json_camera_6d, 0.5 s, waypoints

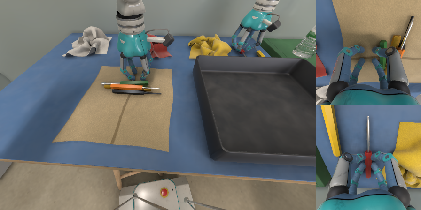R 338 -231 488, -2 63 78, -71 -55 43, 20, tips 0 -17 122, 16 0 121, 0 16 122, -17 0 122. L -61 -99 380, 0 62 79, 64 61 -47, 29, tips 0 21 123, 21 0 123, 0 -21 123, -21 0 123. Base. Head -9 52. Camera 253, 0 -62 -79
{"right": {"position": [0.338, -0.231, 0.488], "rotation": [-0.702, 0.545, -0.457, -0.712, -0.553, 0.434], "gripper": 0.020, "thumb": [0.000, -0.017, 0.122], "index": [0.016, 0.000, 0.121], "middle": [0.000, 0.016, 0.122], "ring": [-0.017, 0.000, 0.122]}, "left": {"position": [-0.061, -0.099, 0.380], "rotation": [0.768, -0.503, 0.396, 0.641, 0.606, -0.471], "gripper": 0.029, "thumb": [0.000, 0.021, 0.123], "index": [0.021, 0.000, 0.123], "middle": [0.000, -0.021, 0.123], "ring": [-0.021, 0.000, 0.123]}, "base": [0.000, 0.000, 0.000], "head": [-0.150, 0.902]}

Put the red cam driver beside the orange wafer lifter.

{"right": {"position": [0.337, -0.230, 0.488], "rotation": [-0.702, 0.546, -0.458, -0.712, -0.552, 0.434], "gripper": 0.003, "thumb": [0.000, 0.000, 0.112], "index": [-0.007, 0.000, 0.107], "middle": [0.000, -0.008, 0.106], "ring": [0.006, 0.000, 0.107]}, "left": {"position": [-0.062, -0.093, 0.375], "rotation": [0.768, -0.504, 0.396, 0.641, 0.606, -0.472], "gripper": 0.029, "thumb": [0.000, 0.021, 0.123], "index": [0.021, 0.000, 0.123], "middle": [0.000, -0.021, 0.123], "ring": [-0.021, 0.000, 0.123]}, "base": [0.000, 0.000, 0.000], "head": [-0.150, 0.902]}
